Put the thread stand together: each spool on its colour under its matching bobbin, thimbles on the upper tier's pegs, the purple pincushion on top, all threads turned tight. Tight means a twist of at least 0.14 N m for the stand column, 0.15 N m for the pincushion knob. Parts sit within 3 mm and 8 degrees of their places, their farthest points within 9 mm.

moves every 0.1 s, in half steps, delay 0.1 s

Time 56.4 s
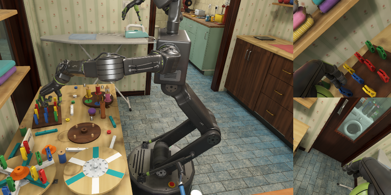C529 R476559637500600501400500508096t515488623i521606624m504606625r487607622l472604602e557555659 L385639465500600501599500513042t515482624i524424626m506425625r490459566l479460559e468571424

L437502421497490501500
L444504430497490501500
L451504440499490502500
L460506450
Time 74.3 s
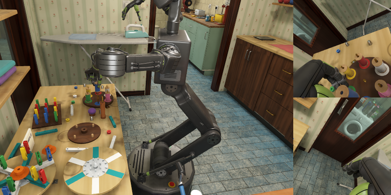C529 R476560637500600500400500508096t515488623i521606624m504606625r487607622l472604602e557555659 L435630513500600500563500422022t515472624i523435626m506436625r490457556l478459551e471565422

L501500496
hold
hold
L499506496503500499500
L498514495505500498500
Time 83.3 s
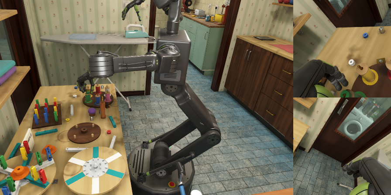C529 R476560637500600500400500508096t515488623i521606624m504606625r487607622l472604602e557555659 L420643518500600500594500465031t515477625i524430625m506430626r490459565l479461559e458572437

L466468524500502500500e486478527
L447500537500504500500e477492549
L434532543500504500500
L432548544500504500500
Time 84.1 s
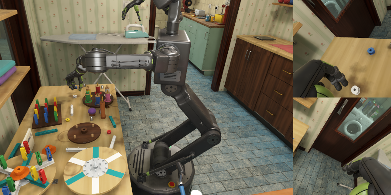C529 R476560637500600501400500508096t515488623i521606624m504606625r487607622l472604602e557555659 L397649533500600499592500460031t515476625i524430625m506430626r490460566l479461559e450578458

L488528509
L496516501
Le497500508
hold
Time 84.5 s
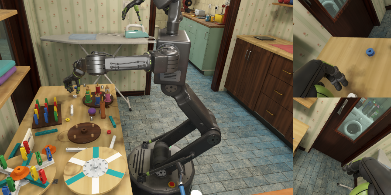C529 R476560637500600501400500508096t515488623i521606624m504606625r487607622l472604602e557555659 L394654535500600500592500460031t515476625i524430625m506430626r490460566l479461559e449581461

hold
hold
hold
L501516496
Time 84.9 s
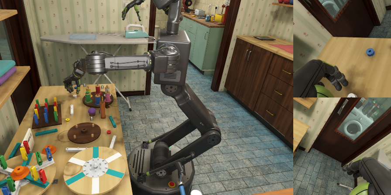C529 R476560637500600500400500508096t515488623i521606624m504606625r487607622l472604602e557555659 L394654535500600500592500460031t515476625i524430625m506430626r490460566l479461559e449580461

L501532496t500493500i500505500m500505500
L503532499
L503522499i500506500m500506500
L501510498t500495500i499506500m500506500
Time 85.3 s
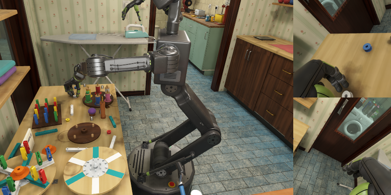C529 R476560637500600500400500508096t515488623i521606624m504606625r487607622l472604602e557555659 L394661535500600500592500460020t515470625i524435626m506435626r490460566l479461559e449585461

L501502498t500498499i499501499m500501499
Lt500492498i499503499m500503499r500500499l500500499
Lt501488497i499504499m500504498r500500497l501500497
Lt501488497i500506499m500506498
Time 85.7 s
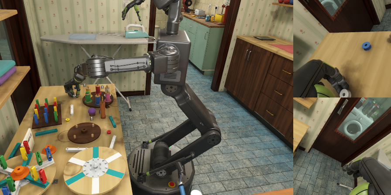C529 R476560637500600500400500508096t515488623i521606624m504606625r487607622l472604602e557555659 L394661535500600500592500460015t515467624i523438625m506437625r490460565l479461559e449585462

Lt501490497m500506498r500500497
L503496499i499506498m500507498r500500497l501499497
L503482499
L501462496r500500497e499472497
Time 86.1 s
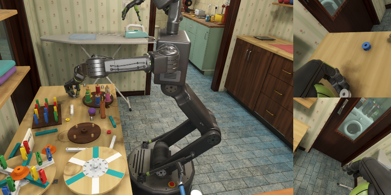C529 R476560637500600500400500508096t515488623i521606624m504606625r487607622l472604602e557555659 L394660535500600500592500460013t515466624i523439625m506438625r490460561l479460555e449584461

L503436497r500500497l500500498
L509414499
L530410500
L554416502m500505498r500499498l500499498
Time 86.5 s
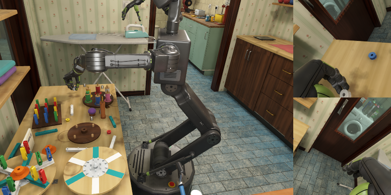C529 R476560637500600500400500508096t515488623i521606624m504606625r487607622l472604602e557555659 L397644535500600500592500460013t515467624i523439625m506438625r490460559l479460553e450574458

L578440506500502500500e509454480
L595464508500504500500
L604482507498506499500r499499499l500499499
L606494507
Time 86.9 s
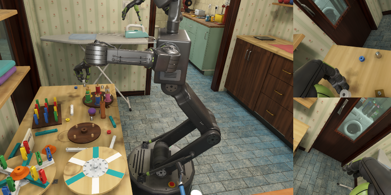C529 R476560637500600500400500508096t515488623i521606624m504606625r487607622l472604602e557555659 L417635537499600500590501457013t515467624i523439625m506438625r490459557l479459551e452567453

L603498508500504500500e501492504
L595500508501504498500r500498499e499492508
L578502506501504498500e497496508
L562506505
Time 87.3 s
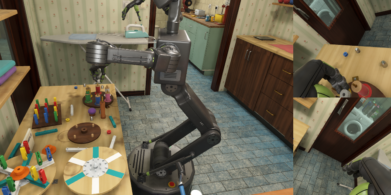C529 R476560637500600500400500508096t515488623i521606624m504606625r487607622l472604602e557555659 L437635539499600500589501455013t515467624i523439625m506438625r490457556l478458551e452566454

L545514503
L529518502
L515512499
hold
